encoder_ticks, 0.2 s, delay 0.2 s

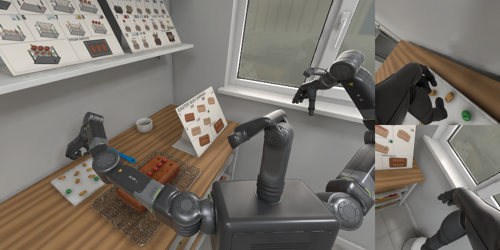R joints 139 52 -66 96 -86 115 -135, 422 -276 350, 0 0 -100, 100 0 0, 96, tips 15 -12 123, 21 106 124, 4 106 125, -13 107 122, -28 104 102. L joints 109 61 -84 35 44 -100 86, 455 753 62, 0 0 -100, 49 -87 0, 15, tips 17 -25 106, 18 -67 107, 6 -44 73, -10 -40 65, -21 -39 59. Torso joints 170. Base. Camera -256 229 679, 85 -2 -52, -3 -100 0
3628,2644,1296,3143,1065,3352,511,96,15,-12,123,21,106,124,4,106,125,-13,107,122,-28,104,102,3285,2746,1091,2447,2546,909,3021,15,17,-25,106,18,-67,107,6,-44,73,-10,-40,65,-21,-39,59,170,0,0,2048

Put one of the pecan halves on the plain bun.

3629,2644,1297,3142,1065,3353,510,96,15,-12,123,21,106,124,4,106,125,-13,107,122,-28,104,102,3247,2763,1048,2474,2603,944,3068,15,17,-26,106,17,-69,108,6,-44,74,-10,-40,66,-22,-39,60,169,0,0,2048
